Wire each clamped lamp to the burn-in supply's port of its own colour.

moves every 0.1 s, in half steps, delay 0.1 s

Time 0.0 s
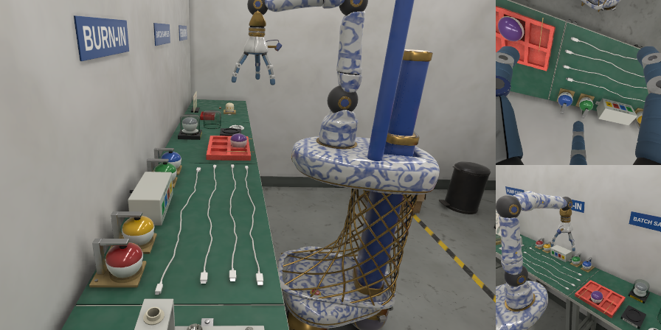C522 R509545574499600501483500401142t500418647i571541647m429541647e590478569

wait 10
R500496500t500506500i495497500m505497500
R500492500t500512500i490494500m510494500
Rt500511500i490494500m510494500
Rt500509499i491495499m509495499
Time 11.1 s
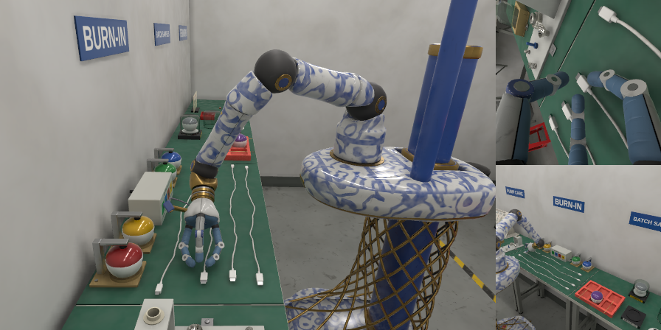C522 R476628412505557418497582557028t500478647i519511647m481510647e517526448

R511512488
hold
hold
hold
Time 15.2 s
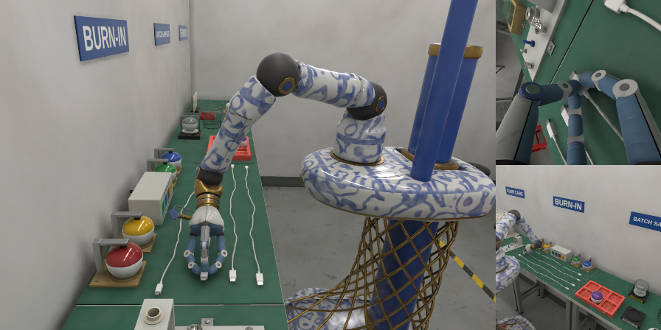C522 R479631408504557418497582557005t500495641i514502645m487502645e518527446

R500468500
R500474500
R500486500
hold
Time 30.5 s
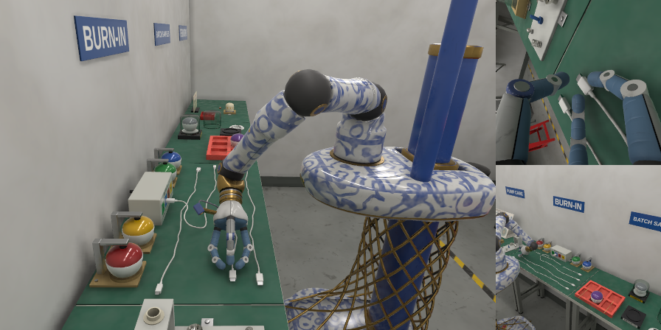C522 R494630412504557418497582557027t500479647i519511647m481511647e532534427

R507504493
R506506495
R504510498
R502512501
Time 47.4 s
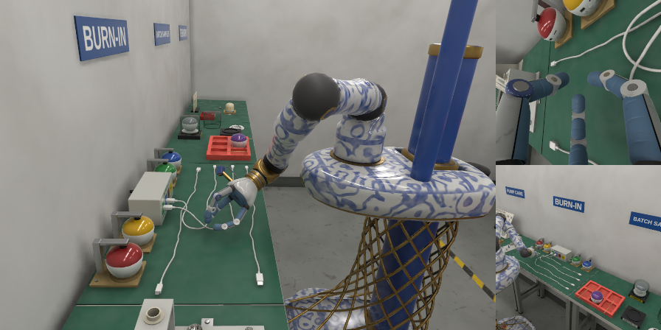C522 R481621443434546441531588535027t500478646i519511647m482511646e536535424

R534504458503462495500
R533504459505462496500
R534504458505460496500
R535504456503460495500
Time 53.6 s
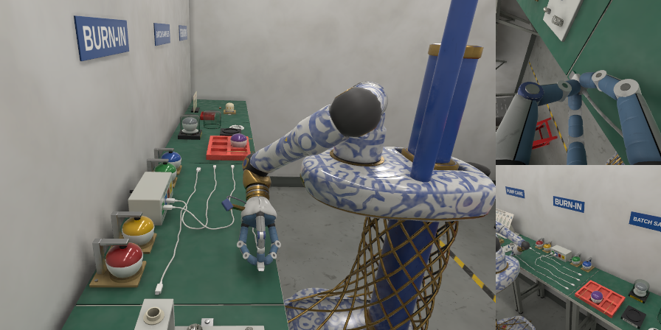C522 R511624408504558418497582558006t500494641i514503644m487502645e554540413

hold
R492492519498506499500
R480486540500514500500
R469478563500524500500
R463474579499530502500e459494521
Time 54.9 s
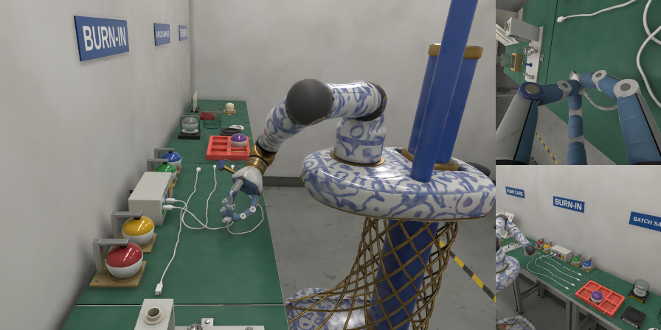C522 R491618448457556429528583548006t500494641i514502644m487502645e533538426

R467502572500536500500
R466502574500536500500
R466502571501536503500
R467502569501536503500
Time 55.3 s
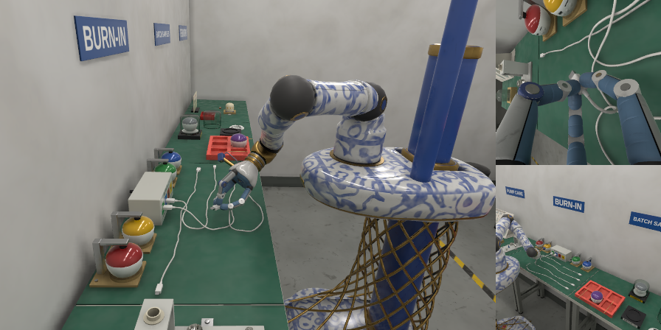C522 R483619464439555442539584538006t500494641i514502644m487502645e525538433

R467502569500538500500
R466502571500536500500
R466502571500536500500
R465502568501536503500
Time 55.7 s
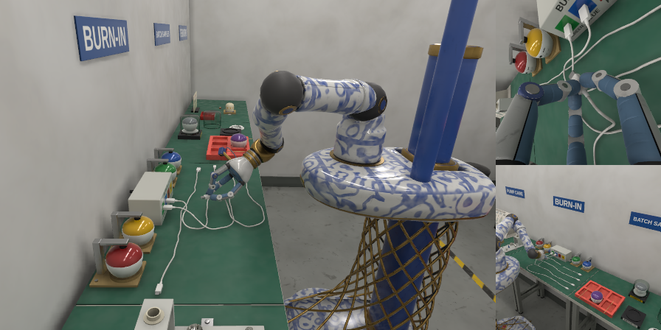C522 R476619480426554460547584526006t500494641i514502644m487502645e520536440

R464502570501538503500
R464504570500538500500
R456508564500536500500
R451512554502536501500
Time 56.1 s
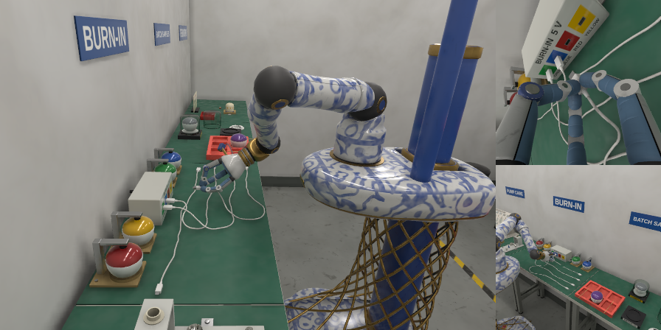C522 R467620496418553481552585512006t500494641i514502644m487502645e516534445

R447518534502530501500
R448522515500522500500
R459520503500514500500
R472514498500510500500
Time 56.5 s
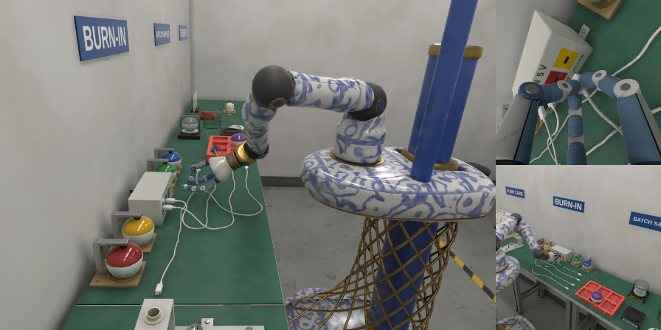C522 R456624503415553497553585502006t500494641i514502644m487502645e515534447

R486506495
R497502498
hold
hold
R490498500501496498500
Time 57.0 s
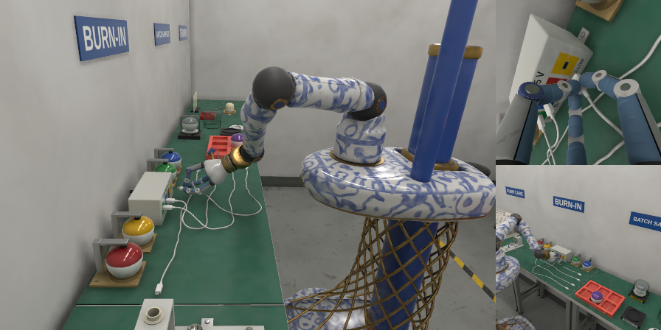C522 R454625502415553500553585500006t500494641i514502644m487502645e516535446

R479496502502494494500
R478494504502494494500
R482494502501494496500
R488498499
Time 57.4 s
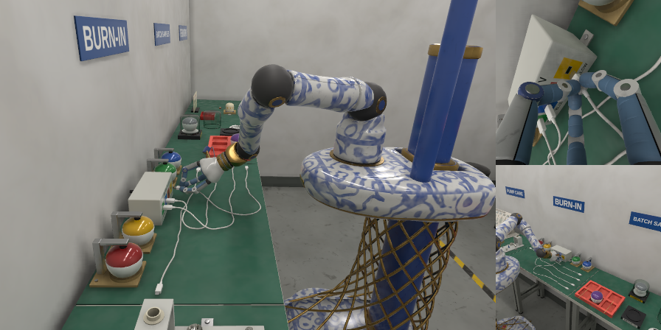C522 R450625503417555498555583503006t500494641i514502644m487502645e515534448

R491502499
R495502497
R497502498
R497502498
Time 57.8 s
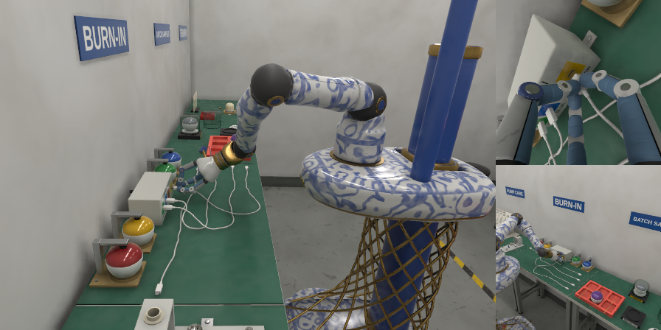C522 R448625502417556496556583504006t500494641i514502644m487502645e515533448

R496502499
R494500498
hold
R493500500
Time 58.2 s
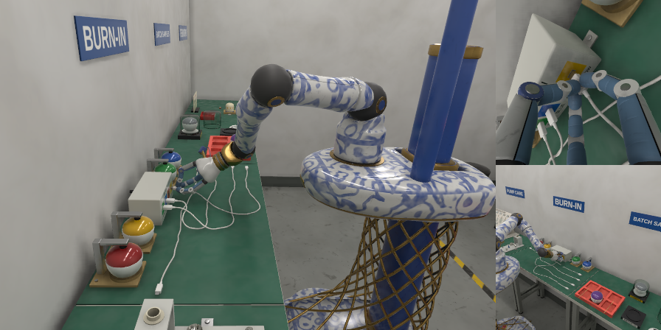C522 R448625502417556496556583504006t500494641i514502644m487502644e515534448

R493500500
R493500500
hold
hold
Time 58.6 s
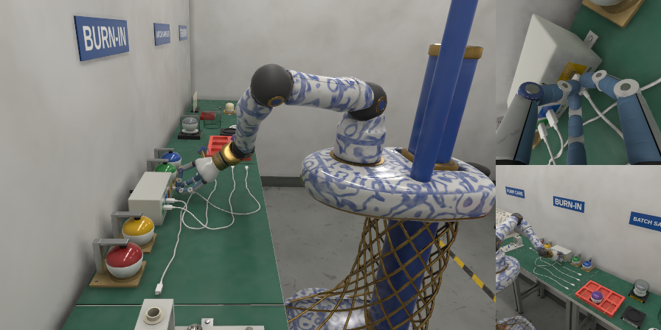C522 R447625502417556496556583504006t500494641i514503644m487502644e515534448

R493500500t500502499i484496492m516496492
R491500499t500506497i479493488m521494488
R491500499t500506496m521493487
R488500499i479493488m522493487
R488500499t500504497
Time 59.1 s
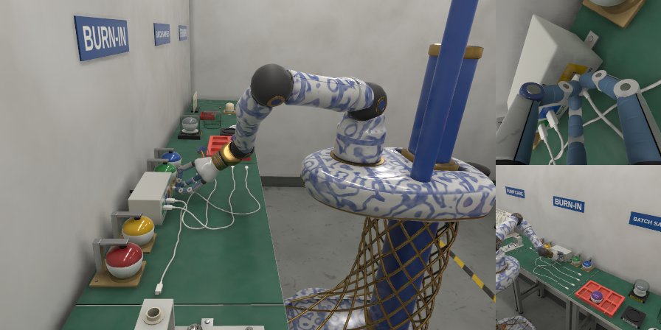C522 R447625502417556496556583504004t500496641i513502644m487502644e514534449

R488500499i478493487
hold
R491500499
hold
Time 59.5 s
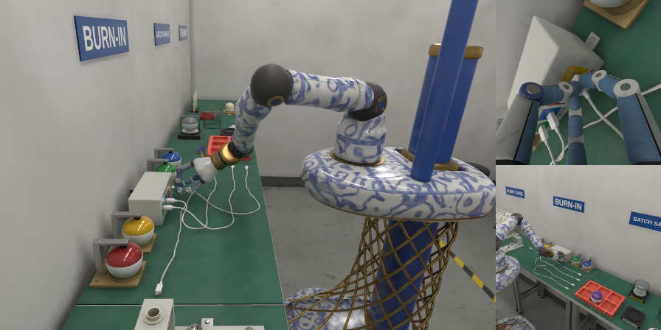C522 R446625502417556497556583504004t500496640i513502644m487502644e514534449

Ri478494488
Rt500503498
R491500499m522494487
R488500499
hold
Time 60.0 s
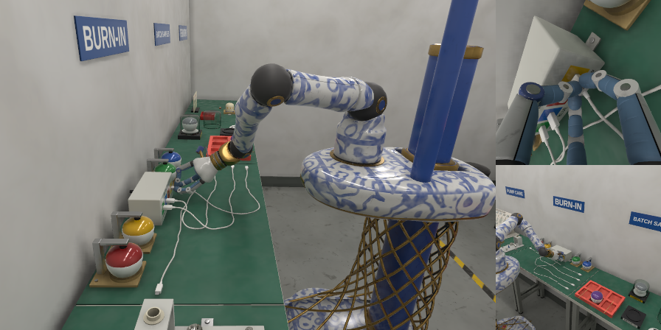C522 R446625502417556497556583504004t500496640i513502644m487502644e514533449

hold
R494502498
R497502498t500502499i484494491m516494491
R498502499t500501500i494498498m506498498
R501502498t500500499i500501500m500501500
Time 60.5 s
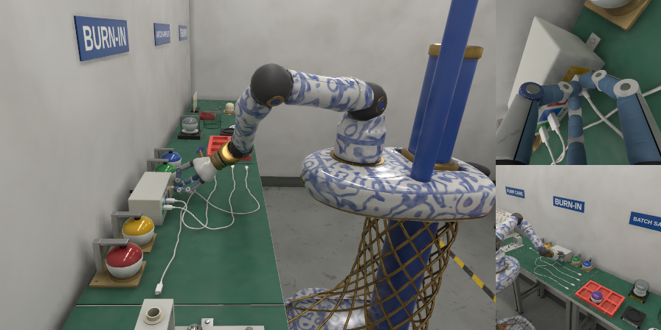C522 R446625502417556497556583504004t500496640i513502644m487502644e514533449

Rt500499499i501501500m499501500
R501500498t500498500i501502500m499502500
R514490500m499502500
R533476501t500499500
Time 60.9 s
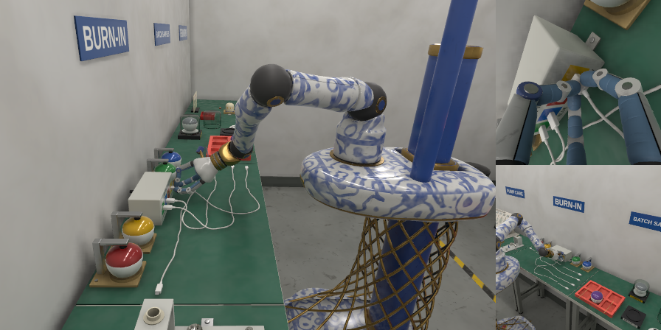C522 R446625502417556496556583504008t500494640i516502644m486502644e514534449

R548452501
R552436502t500495503i500502501m499502501
R542436502t500491504i501504501m498504501
R530444502t500488505i503506502m497506502
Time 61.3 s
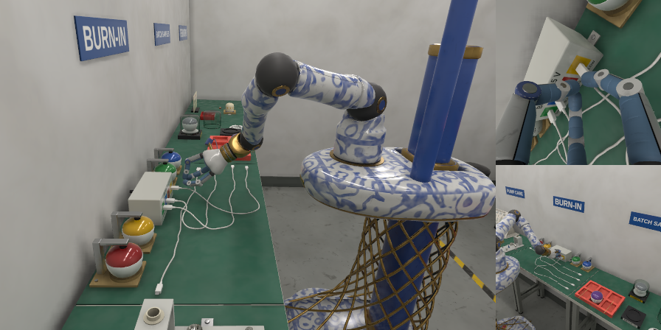C522 R455616502417556497556583504010t500492641i516504645m485504644e518526447

R519458501t500491503
R512474501t500494502m498504501
R506488499i501502501
Rt500498501
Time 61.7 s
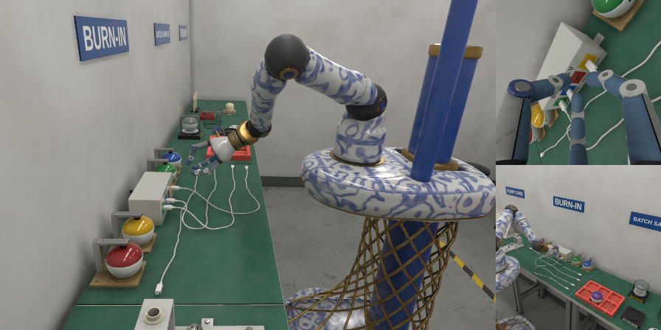C522 R460607502417556496556583504024t500481646i518509646m483509646e522517446

hold
hold
hold
R499500502497502501500
R498500503490508500500
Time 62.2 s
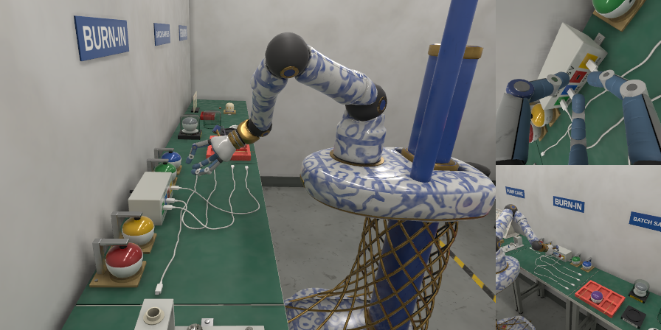C522 R460607502417556496556583503026t500479647i519511647m482511646e522517446

R495500504482514502500e494498508
R494500505475520505500
R491502506467524506500e490498515
R489502509460530509500e489502516
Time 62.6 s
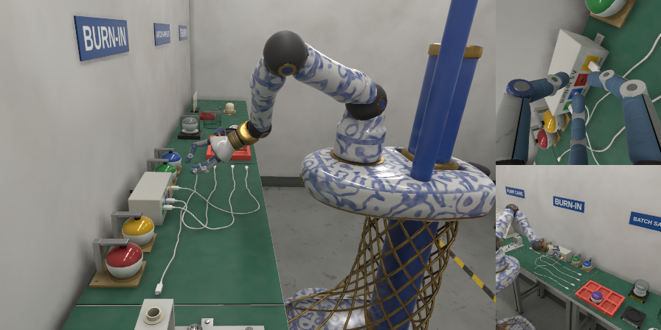C522 R459607503416554498553583484026t500479647i519511647m482511646e521516448

R488502511453534509500e488500521
R485500514444540510500e487496525
R485498519438544513500e487494530
R485498519431548516500e485494536
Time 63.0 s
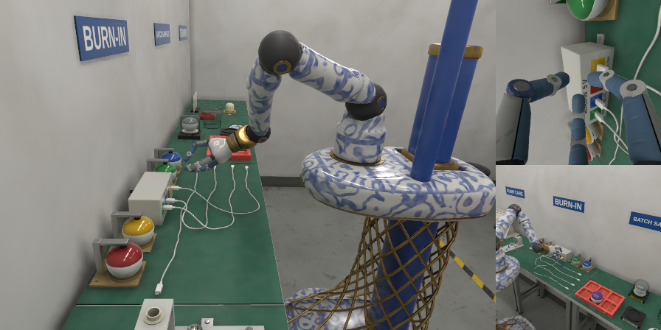C522 R456607506412548501540575448026t500479647i519511647m482511646e518516452

R485498521423552520500e485494536
R486498527418554521500e485496536
R487496530411556527500e484494540
R488494531406556530500e486490546
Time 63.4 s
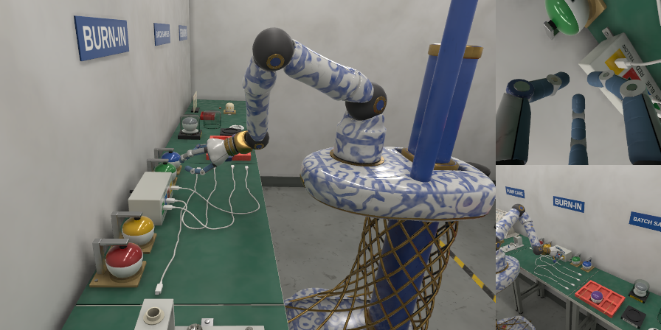C522 R452606512408538512499528404026t500479647i519511647m482511646e515514460

R491492535403558535500e487492547
R491492538401558539500e490492546
R496492541397560544500e492490548
R501490542394560548500e494488552
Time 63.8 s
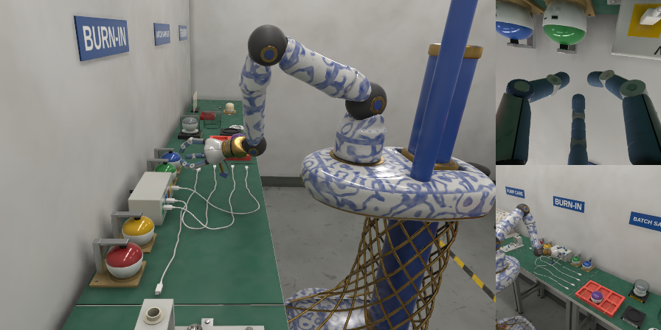C522 R450604520408527529461453421027t500479647i519511647m482511646e512513470

R504490544394560556500e494488552
R509490547395562561500e497490551
R511486551396564567500e500486556
R516484555399564574500e504484558
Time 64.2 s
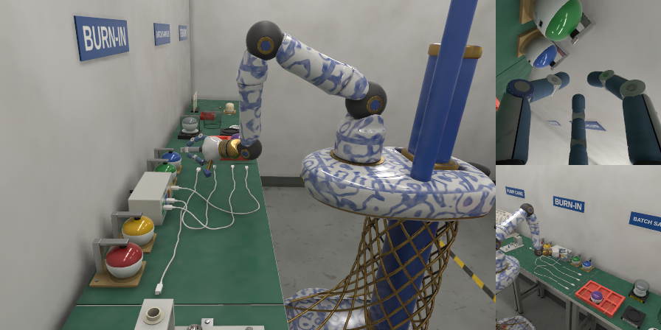C522 R452602530417521551475403499027t500479647i519511647m482511646e511510481

R520484555402564579500e506484558
R526484554406566584500e511482558
R529484549415566585500
R531486543421566587500
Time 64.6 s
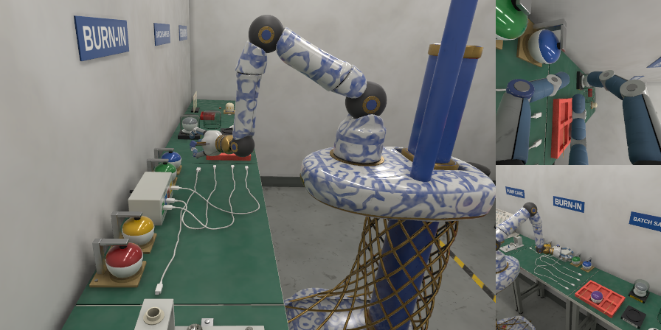C522 R457598543435521573544432559027t500479647i519511647m482511646e513506493

R532486539427566588500
R534488535433566590500
R532488527441564586500
R534490521448564583500
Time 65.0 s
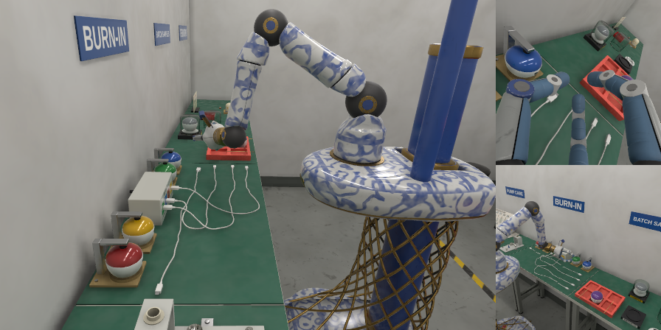C522 R465596551458529586591509541027t500479647i519511647m482511646e516502504

R532490517456562579500e522484539
R528490512461560575500e523486540
R526490508464558570500e522486535
R524490504471554563500e520486528
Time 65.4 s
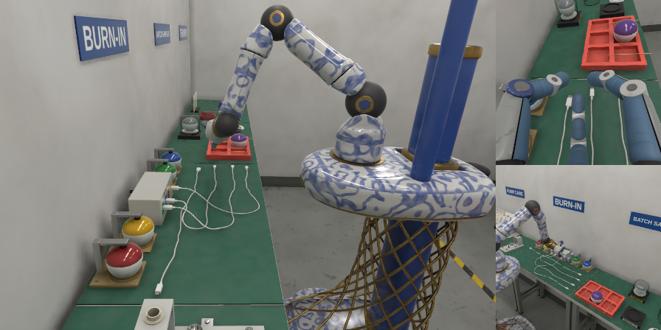C522 R472594554478540589575565490027t500479647i519511647m482511646e521499513

R522490503476550556500e519488525
R520488506478546550500e523486523
R518482510480546547500e526482523
R516474519483542542500e530480523
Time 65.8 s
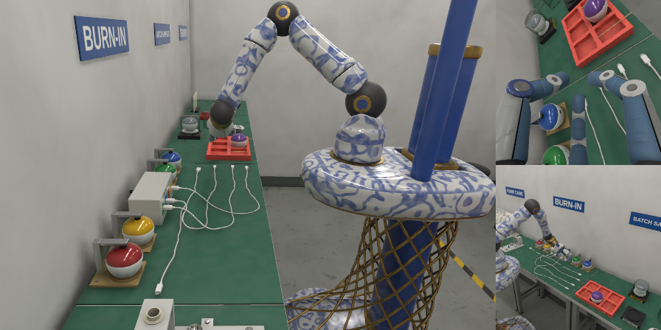C522 R477593555490549587539582458027t500479647i519511647m482511646e526496518

R514470526487534533500
R511472527490526522500
R506478519494516513500
R505488511497508508500
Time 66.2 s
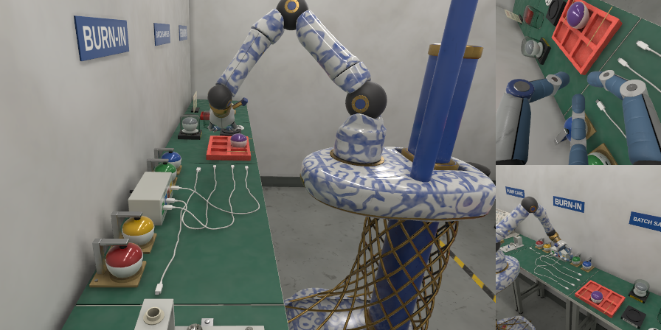C522 R480586560499557582503582443027t500479647i519511647m482511646e532491522

hold
hold
hold
R490518500
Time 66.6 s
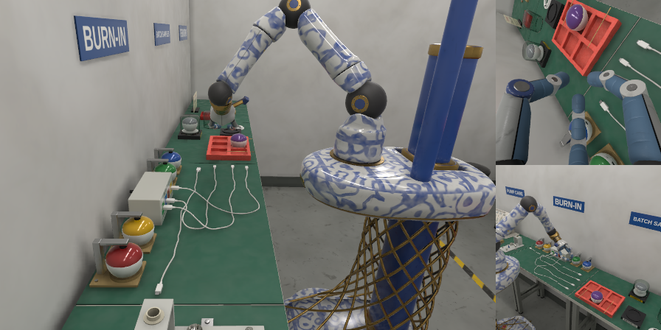C522 R481586561500557582500582443027t500479647i519511647m482511646e534490522

R478540500
R464566500
R456582497
R453590497e442584511
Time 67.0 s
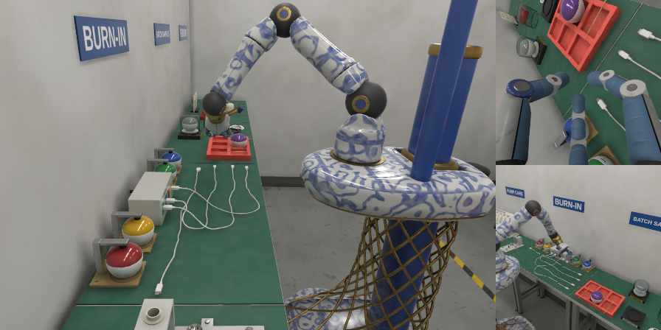C522 R476593561500557582500582443027t500479647i519511647m482511646e528497523

R453592497
R452592499
R453590497500498500500
R461578497
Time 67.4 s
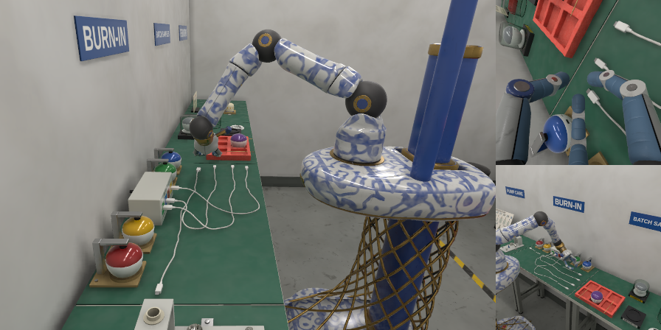C522 R465615561500557582500582443027t500479647i519511647m482511646e516515524

R470562498
R478542500
R486526500500500500500
R494512498
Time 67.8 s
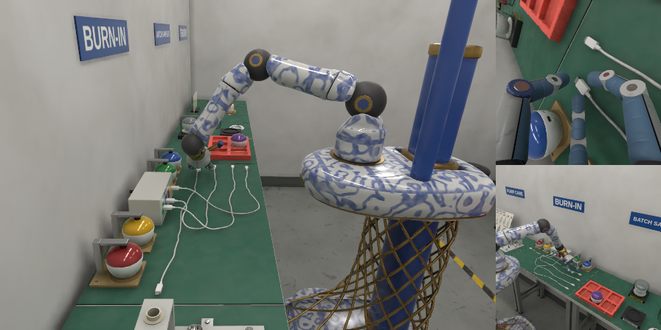C522 R459627561500557582501582443027t500479647i519511647m482511646e510529522

R498504499
hold
hold
R492504509499498502500
R486508517
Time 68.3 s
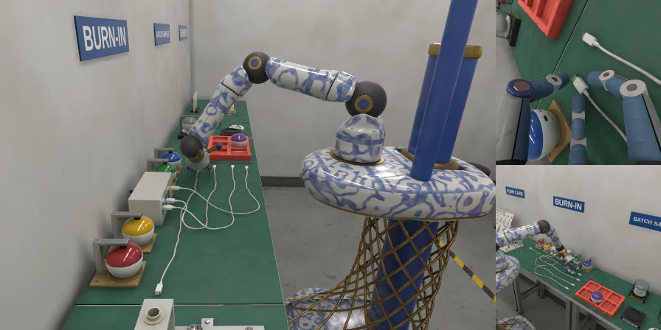C522 R458628560500557582501582443027t500479647i519511647m482511646e509531522

R484510520499498502500
R483508518499496502500
R490504510
hold
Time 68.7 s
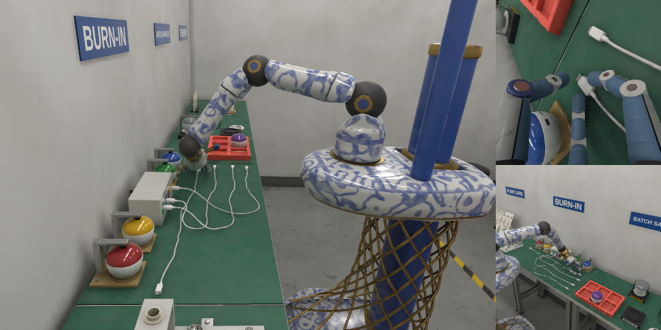C522 R455630564498558582501582442027t500479647i519511647m482511646e509534523

R500500500
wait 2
R500504500
R498510499
R498512499
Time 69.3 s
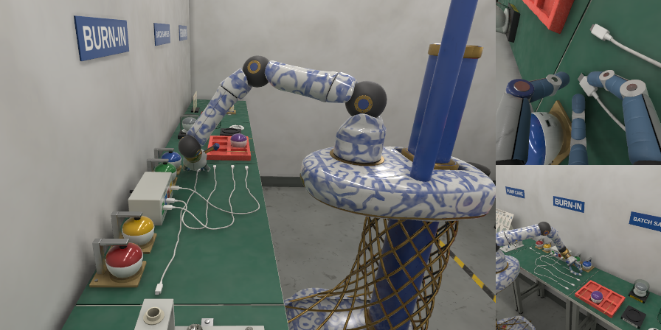C522 R454630565498558582501582442027t500479647i519511647m482511646e509534523

R500510500
R500500500m499500501
Ri500502500m499501501
Rm499502501
